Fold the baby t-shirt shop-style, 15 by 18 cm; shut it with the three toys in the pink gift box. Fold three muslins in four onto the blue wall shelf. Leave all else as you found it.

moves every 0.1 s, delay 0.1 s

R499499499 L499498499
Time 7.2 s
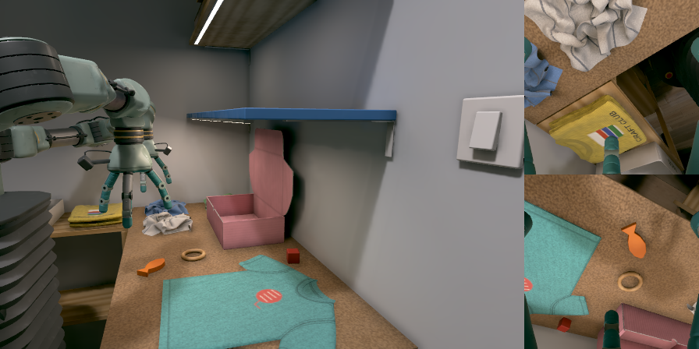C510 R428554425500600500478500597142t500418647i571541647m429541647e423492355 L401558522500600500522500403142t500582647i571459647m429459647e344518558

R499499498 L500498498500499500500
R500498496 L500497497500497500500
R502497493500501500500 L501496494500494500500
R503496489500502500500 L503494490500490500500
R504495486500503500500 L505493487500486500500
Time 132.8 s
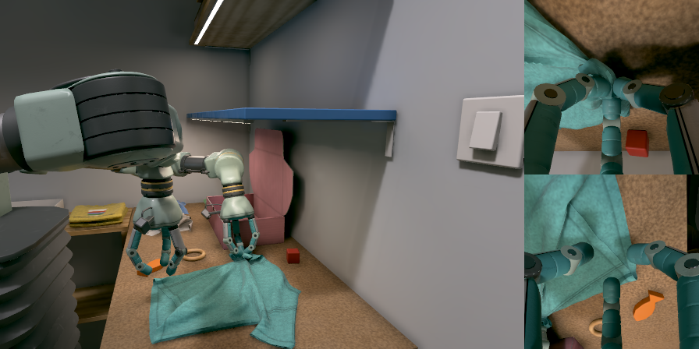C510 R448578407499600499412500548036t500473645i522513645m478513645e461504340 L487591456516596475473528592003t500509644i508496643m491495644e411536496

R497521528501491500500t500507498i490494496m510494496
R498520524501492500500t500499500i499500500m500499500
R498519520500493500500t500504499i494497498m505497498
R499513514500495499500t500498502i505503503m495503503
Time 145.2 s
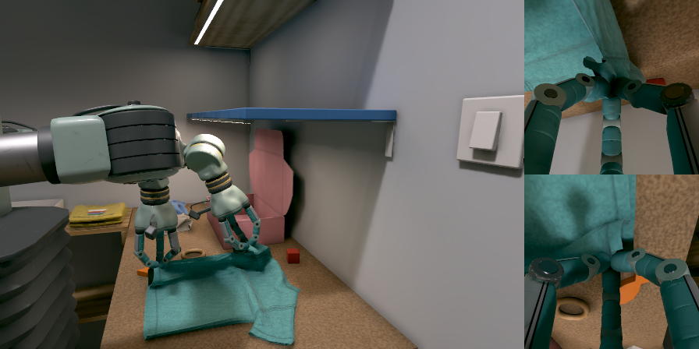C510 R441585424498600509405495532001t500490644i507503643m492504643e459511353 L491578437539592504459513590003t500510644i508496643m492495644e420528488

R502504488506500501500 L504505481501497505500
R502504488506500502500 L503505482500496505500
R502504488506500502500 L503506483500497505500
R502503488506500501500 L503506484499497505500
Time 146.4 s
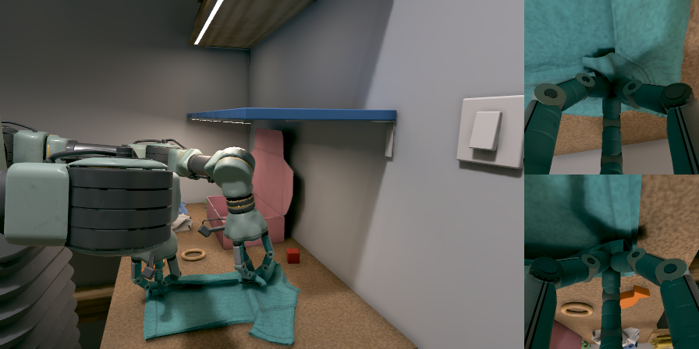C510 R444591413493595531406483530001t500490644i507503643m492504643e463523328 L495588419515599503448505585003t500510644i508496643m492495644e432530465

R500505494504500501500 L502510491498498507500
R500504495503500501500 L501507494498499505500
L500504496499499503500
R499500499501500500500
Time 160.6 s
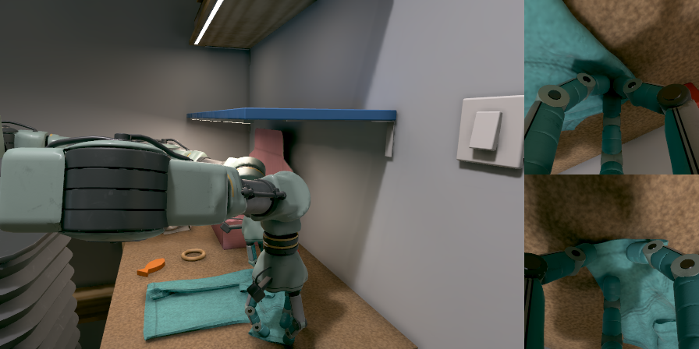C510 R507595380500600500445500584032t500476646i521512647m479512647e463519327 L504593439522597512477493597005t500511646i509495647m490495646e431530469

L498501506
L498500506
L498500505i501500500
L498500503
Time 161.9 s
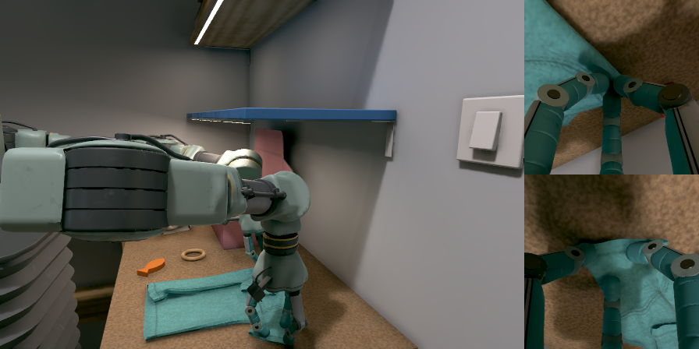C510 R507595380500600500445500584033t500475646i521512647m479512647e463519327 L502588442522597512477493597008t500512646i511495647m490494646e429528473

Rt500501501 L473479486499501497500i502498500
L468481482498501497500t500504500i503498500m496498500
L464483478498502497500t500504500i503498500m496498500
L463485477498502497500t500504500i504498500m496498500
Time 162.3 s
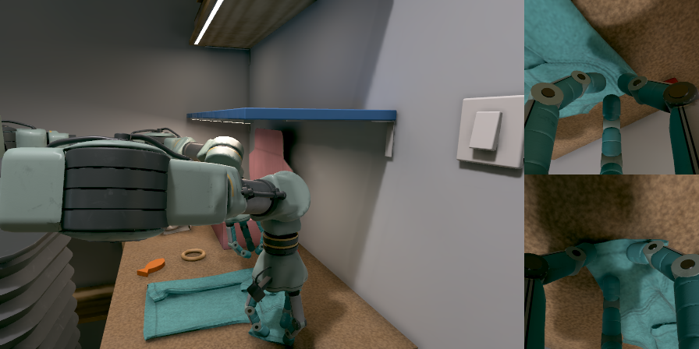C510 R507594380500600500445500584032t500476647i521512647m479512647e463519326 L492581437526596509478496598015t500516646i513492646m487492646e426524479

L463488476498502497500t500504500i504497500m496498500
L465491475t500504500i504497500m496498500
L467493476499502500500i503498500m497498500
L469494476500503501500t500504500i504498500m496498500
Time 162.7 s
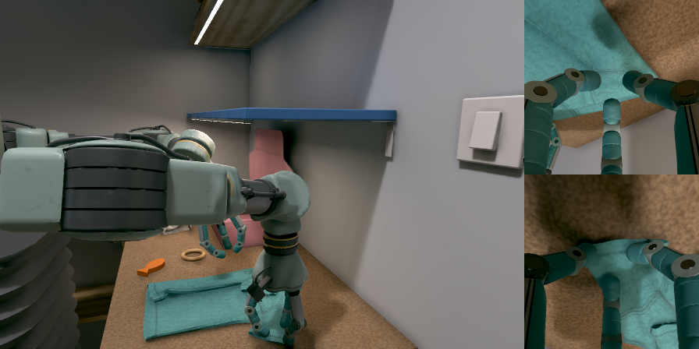C510 R507594380500600500445500584032t500476647i521512647m479512647e463520327 L478577427530595507480499598025t500521646i518490646m482490646e424522483

L471495475500503503500
L472496474500503505500t500503500i503498500m497498500
Rt500499499 L473496473500504507500t500502500
L474496472499504508500t500503500i502499500m498498500
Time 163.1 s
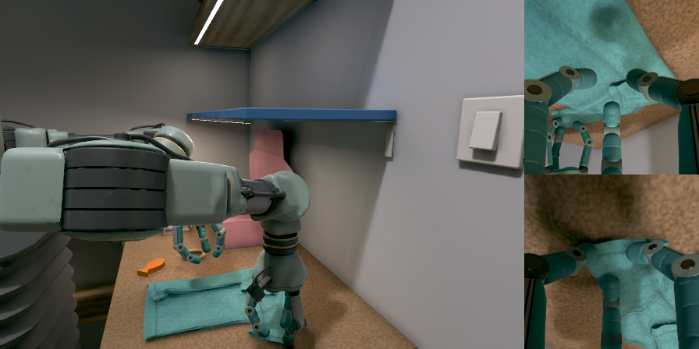C510 R507595380500600500445500584032t500476647i521512647m479512647e463520327 L466575417525597506485498599034t500525646i522487646m479488646e426521479

L474496471499505509500m498499500
L474497471499505509500t500502500i502499500m498499500
Rt500500501 L477498472499505509500
L480498475498504509500
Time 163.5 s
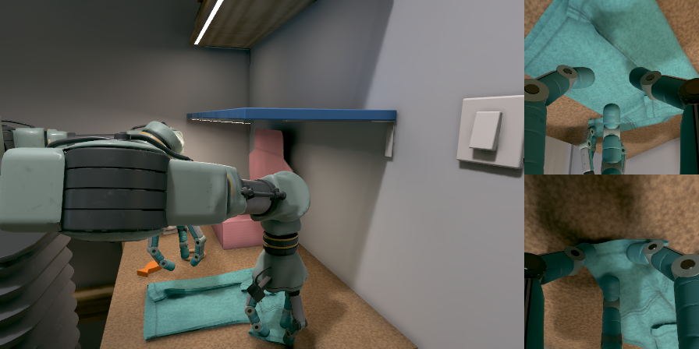C510 R507595380500600500445500584033t500475646i521512647m479512647e463520327 L458574407516599504491498600038t500527646i523487646m477487646e429520473

Rm500501500 L486498481498503507500
L490499488499502505500
hold
hold
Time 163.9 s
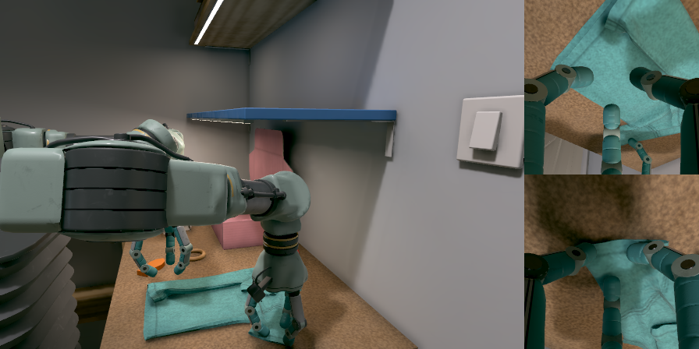C510 R507595380500600500445500584033t500476647i521512647m479512647e463520327 L452574400507600502495499600039t500527646i524486646m476486646e432521467

hold
L499499498500502501500
Rt500501500 L499501494500505501500i499501500m501500500
L500504488500511502500i499500500
L500506484500515502500
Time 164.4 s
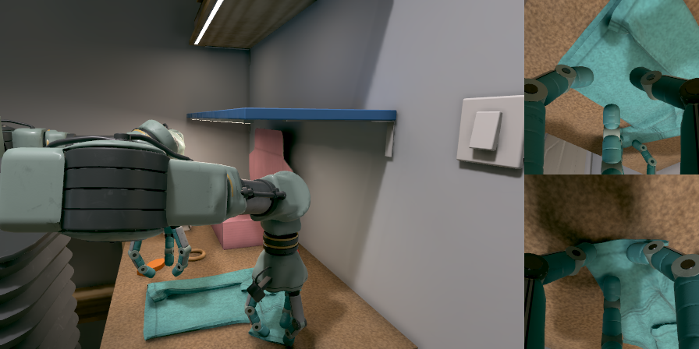C510 R507595380500600500445500584032t500476647i521512647m479512647e463520327 L452575399506600501499499600038t500527646i524487646m477486646e433521465

L501508482500518503500t500496499i495503498m504503498
Rt500499500 L500510481500520503500t500498500i499501500m501501500
L500512481500521503500t500497499i496502499m504502499
L500513481499521502500t500500501i501499501m499500501
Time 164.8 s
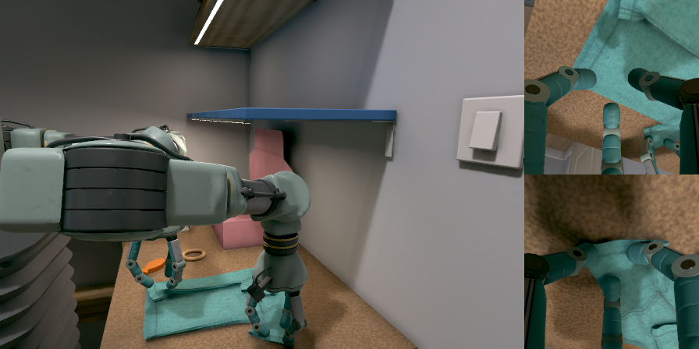C510 R507595380500600500445500584032t500476647i521512647m479513647e463520327 L453578393502600501520499598033t500525646i521488646m479488645e435522460

L501514483499520501500t500498499i497502499m502501499
L500514483499520501500t500500501i501500501m499500501
L500515484500520500500t500498499i497502499m503502499
L500516485500520500500t500502501i501499501m498499501
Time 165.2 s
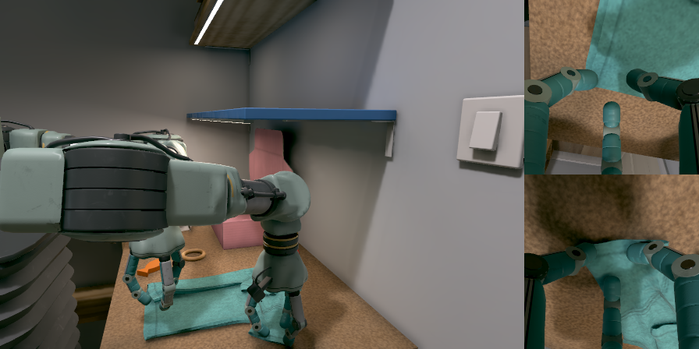C510 R507595380500600500445500584033t500476647i521512647m479513647e463520327 L453584385500600500546500589031t500524646i520489646m480488646e436524454

L500517486500520500500t500500501m499499501
L500516488500518500500m499499501
L500513491500514500500
L500509494500509499500
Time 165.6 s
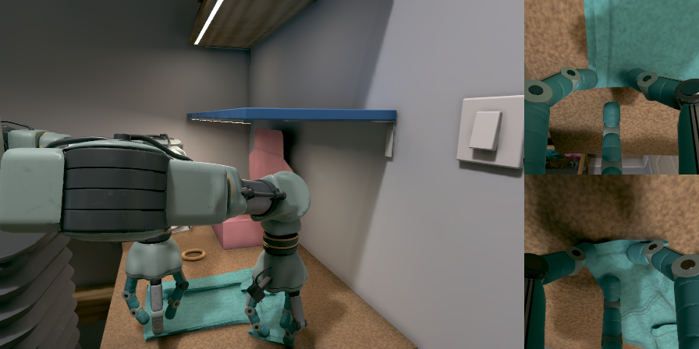C510 R507595380500600500445500584033t500476647i521512647m479513647e463520327 L454590380499600500567500574032t500524647i520488646m479488647e437526448

hold
hold
hold
L499499501499500500500
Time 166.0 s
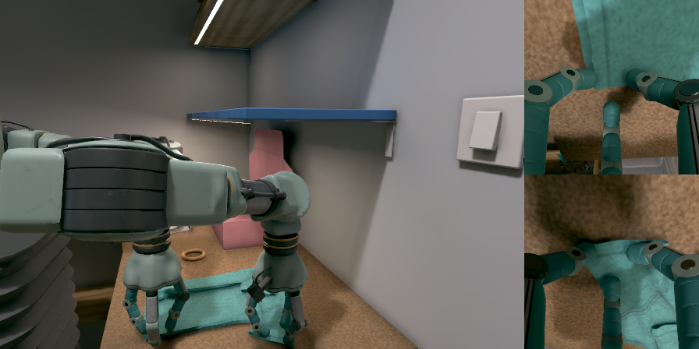C510 R507595380500600500445500584033t500476647i521512647m479513647e463520327 L454593378500600500573500568032t500524647i520488647m479488647e438527446

hold
hold
L499499500
L499500500
L499501500
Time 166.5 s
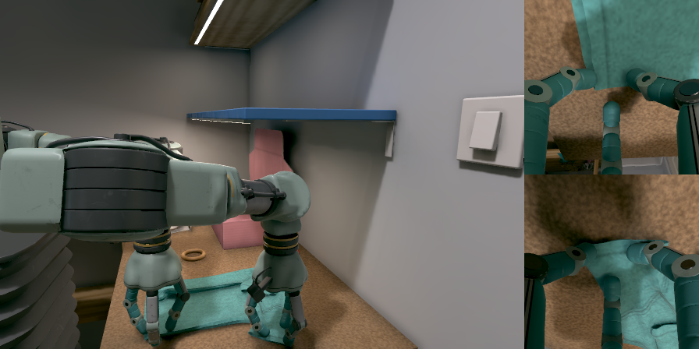C510 R507595380500600500445500584033t500476647i521512647m479513647e463520327 L454593378500600500573501568032t500524647i520488647m479488647e437528446

L498502500
hold
L498501501
L499501501
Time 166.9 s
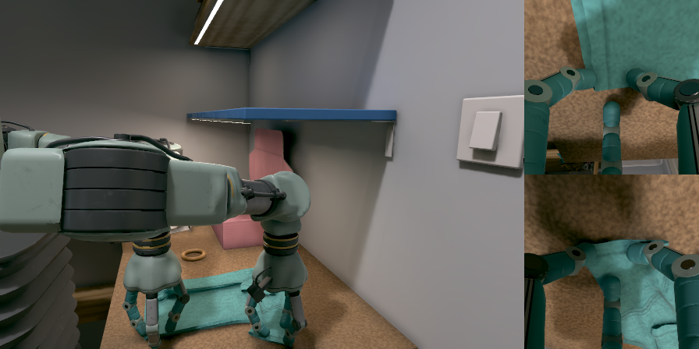C510 R507595380500600500445500584033t500476647i521512647m479513647e463520327 L454594378500600500573500568032t500524647i520488647m479488647e437528446

L499502501
hold
L499499501t500501500
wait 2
Lt500501500
Rm500499500
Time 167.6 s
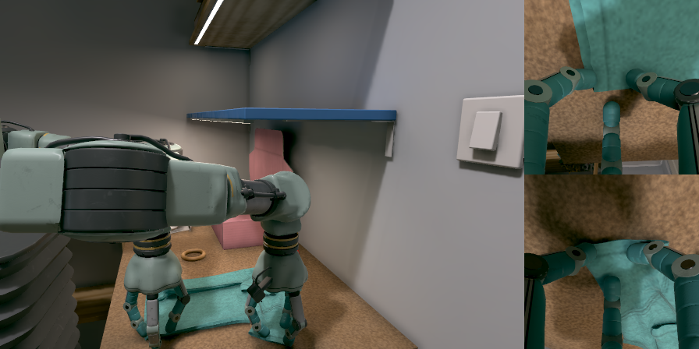C510 R507595380500600500445500584033t500476647i521512647m479512647e463520327 L454595378500600500573500568032t500524646i520488647m479488647e437529446

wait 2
Lt500501500
R499500500 L498500500
R499501500
R498502500t500502500i498499500m502499500 L499501500i499501500m501501500
Rt500503499i496497499m504498499 Lt500497499i496503498m505503498
Rt500508497i491494496m509495496 L499502501t500492497i489506495m511506495
Rt500510496i487492494m513493494 Lt500487495i484510492m516509492
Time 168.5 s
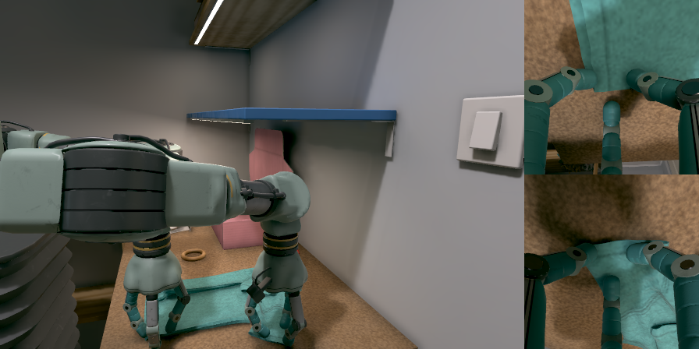C510 R507595380500600500445500584030t500477647i520512647m480512647e463520327 L454595378500600500573500568030t500524646i520488646m480489646e437529446

Rt500507498i491495496m509495496 Li487507494m512507494
R498500501t500502500i497498499m503498499 Lt500494499i494504498m506504498
R498500501t500499501i502501502m498501502 L499499500t500500501i500500501m500500501
Rt500498502i504502503m497502503 L499500500t500502502i502498502m498498502
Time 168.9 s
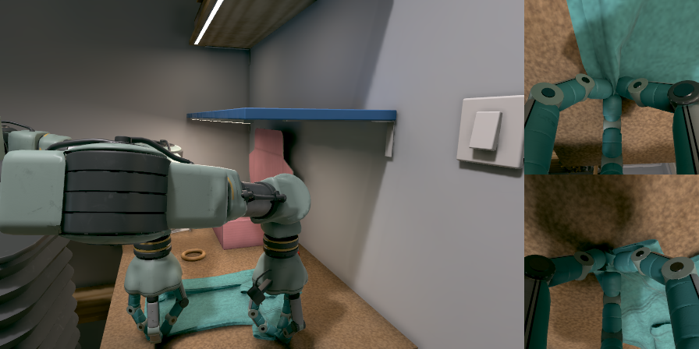C510 R507595380500600500445500584009t500485644i509505642m490506642e463520327 L454596378500600500573500568004t500513642i508496641m492496641e437529446

Rt500498502i504502503m496502503 Lt500503502i503497503m497497503
Ri503502502 L499501501t500503502i504497503m496497503
R499502500 Lt500504503
Li503498502m497498502
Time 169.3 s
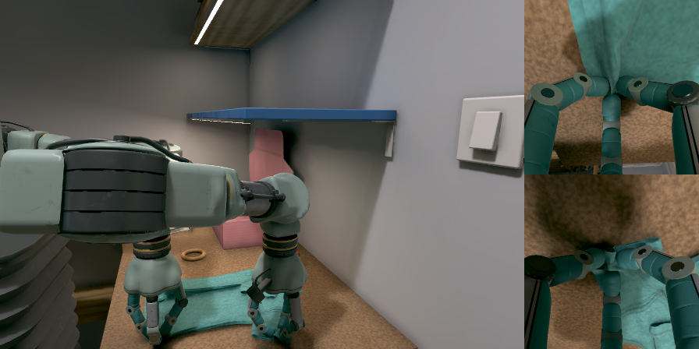C510 R507595380500600500445500584014t500484645i512507645m488507645e463520327 L454595378500600500573500568009t500514643i510494644m489494644e437529446

R498501500i502501501
Rt500497501m497501501 Li503498501m498499501
Rt500496502i504502502m496502502 Lt500506502i504498502m497498501
Rt500496502i505503502m495503502 Li506497502m495498501
Rt500496502 L500501501t500507503i506497502m495497501
Rt500495502i505503502m495503502 Lt500507503i507496502m495497501
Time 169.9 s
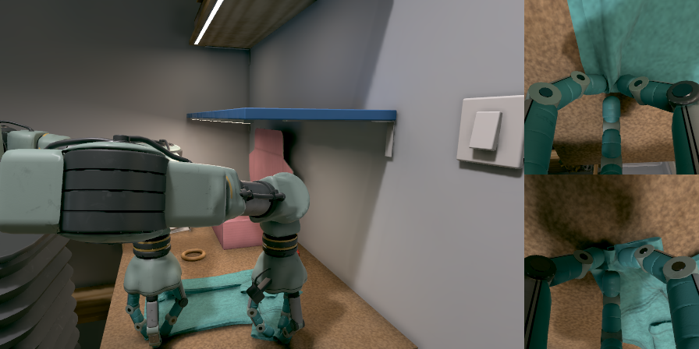C510 R507595380500600500445500584017t500483645i514508645m486508645e463520327 L454595378500600500573500568015t500515644i513493645m486492645e437529446

Rt500497502i503502502m497502502 Lt500506503i505498502m498499501
Rt500496502i503502502m497502502 Lt500502501i499501500m503502499
R498501500i503502502 Lt500498500i494504498m507504497
Lt500495498i490505496m511506495
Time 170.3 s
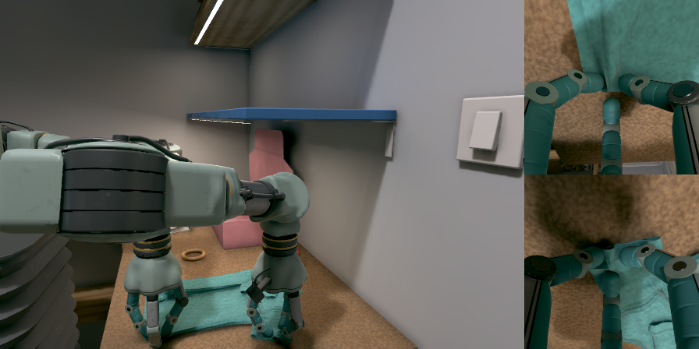C510 R507595380500600500445500584019t500483646i515509646m485509646e463520327 L454595378500600500573500568017t500516645i514492645m484491646e437529446

Rt500498501i501501501m499501501 L499501501i491505496
Rt500502499i497499499m503499499 Lt500493497i490506494m510506495
R498501500t500506498i492496497m508496497 L499500500t500495498i493504496m506504497
Rt500509496i489494494m511494494 Lt500496499i495503497m505502498
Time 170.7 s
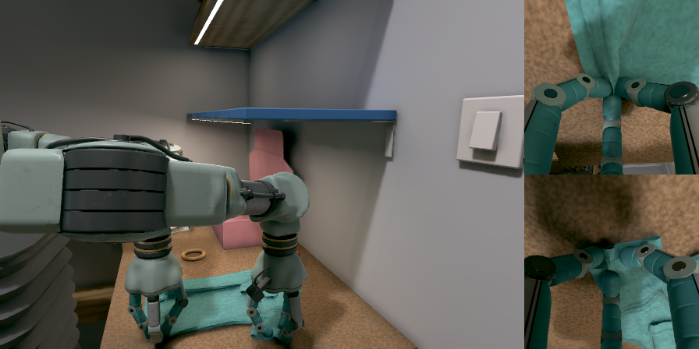C510 R507595380500600500445500584018t500483646i514508646m485508646e463520327 L454596378500600500573500568003t500511643i508496642m492496642e437529446

Rt500507497i491495495m509495495 L499501500t500498500i496502499m503501499
Rt500503499i496498498m504498498 Li497501500m502500500
Rt500501500i499500500m501499500 Lt500500501i498501500m501500501
R499500500t500500501i500500501m500500501 Lt500501501i500500501m499499501
R499501500t500499501i501501501m499501501 L499501500t500502502i501499501m499499501
Rt500498501i502501501m498501501 Li502499501m498498501
Ri502501501m498501501 L499501500t500503502m498498501
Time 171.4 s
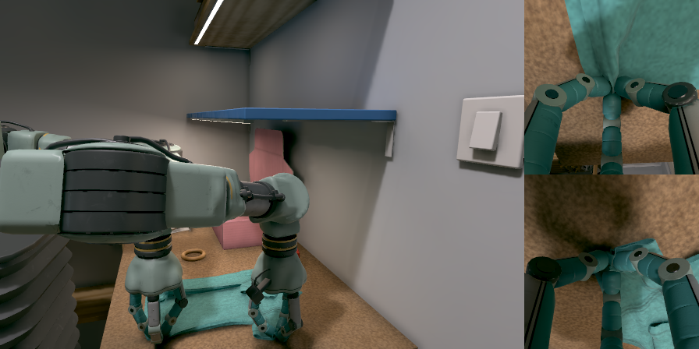C510 R507595380500600500445500584006t500488644i509505644m490506644e463520327 L454595378500600500573500568005t500511644i509495644m491495644e437529446

Ri503501502 Lm498499502
Rm498501501
Rt500501500i498499499m502498499 Lt500501501i499501500m501501500
Rt500504499i494497497m506497497 Lm502501499
R498502500t500508496i489494493m512493493 L500501500t500497499i494503497m507504496
Rt500512494i484491490m516491490 Lt500493497i489506494m511506493
Rt500517490i479488484m521488484 L500501500t500487493i483510488m517510488
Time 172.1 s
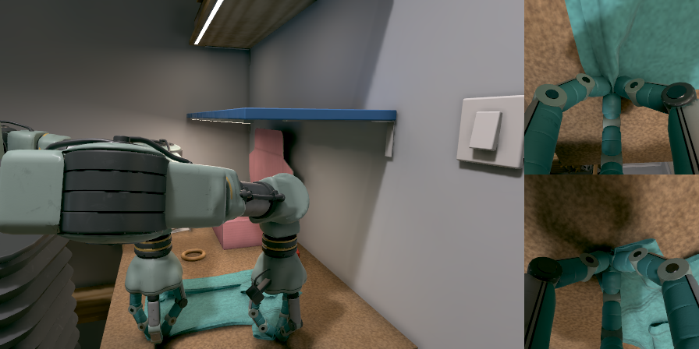C510 R507596380500600500445500584003t500490644i508504643m492505644e463520327 L454595378500600500573500568003t500510644i508495644m492495644e437529446

Rt500517490i478488484m522487484 Lt500485492i480512486m519511486
R497500501 Lt500483490i478513482m522513483
Rt500517490m522487483 Lt500483490
R497501500i478488483 L500501500i477514482
Lt500483490
hold
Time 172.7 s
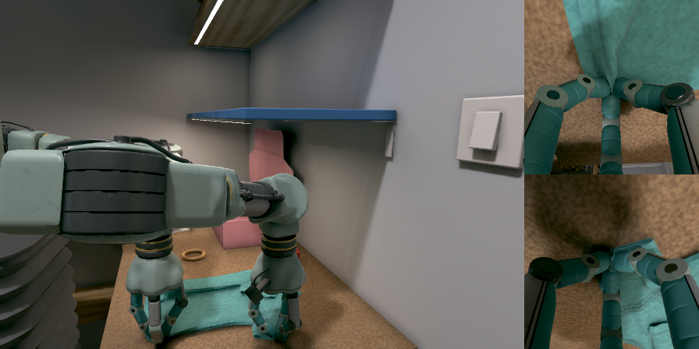C510 R507595381500600500445500584003t500490644i508504643m492505644e463520327 L455595378500600500573500568002t500509644i507495644m493495644e437529446

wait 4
R498500501500500499500 L500500501
R497498501501500498500 L500498501501500499500
R497493502502499496500 L499496501501500498500
R497488503503499494500 L498493502501500496500
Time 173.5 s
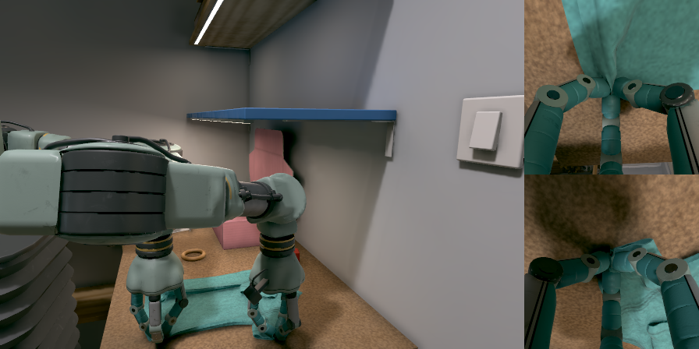C510 R506595381502600501445500584003t500490644i508504643m492505644e463520326 L455595379500600500573499568002t500509644i507495644m493495644e437529446

R496484505503499492500 L498490503501501495500
R495482507504499491500 L498489504501500495500
R495482508504498491500 L497490504501500495500
R495483508503498491500 L497491504501500495500
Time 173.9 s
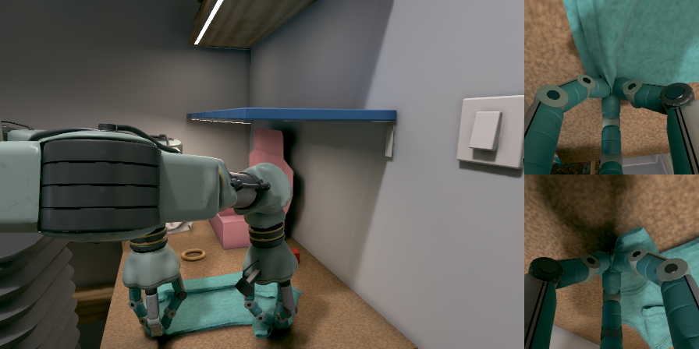C510 R506590383512599506444502583003t500490644i508504643m492505644e463517321 L454592380506600502573494568002t500509644i507495644m493495644e437526447

R495485508503498491500 L498492504501500495500
R495485510503499492500 L498492505500500495500
R495485511503499492500 L497493506499500496500
R494485512503498492500 L496493506498500495500
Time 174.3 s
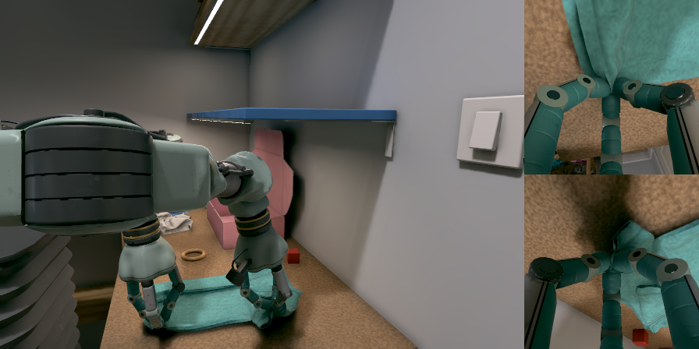C510 R505584386523597510443505582003t500490644i508504643m492505644e463514317 L454590381513599502573489568002t500510644i507495644m493495644e437523448

R494485513502498491500 L496493506498500495500
R494486514502498491500 L496493507498501495500
R494487515502499492500 L497494508497501496500
R494488515502499493500 L497494508496500496500
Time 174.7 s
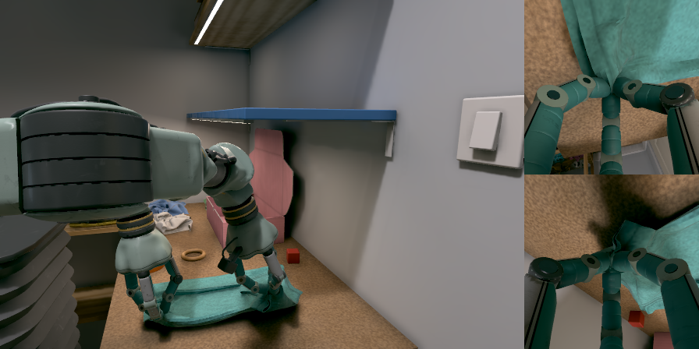C510 R503579391534593513442510581003t500490644i508504643m492505644e462511317 L453587383519598500572486568002t500510644i507495644m493495644e437522452

R493489516502498494500 L496495508496500496500
R493491516501498495500 L496496508496500496500
R493493516501498496500 L496497508497500496500
R494495516500498497500 L496498507497500496500
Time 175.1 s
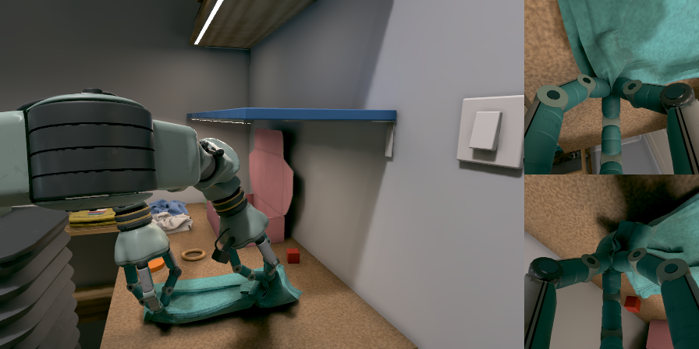C510 R501576397541590516441512580003t500490644i508504643m492505644e462510319 L453586386524597494572486569002t500510644i507495644m493495644e435523458

R494497516 L496498507497501497500
R495499516499498499500 L497499507497501498500
R495500516498499500500 L497500508497500498500
R494502516497498501500 L497500508497500498500
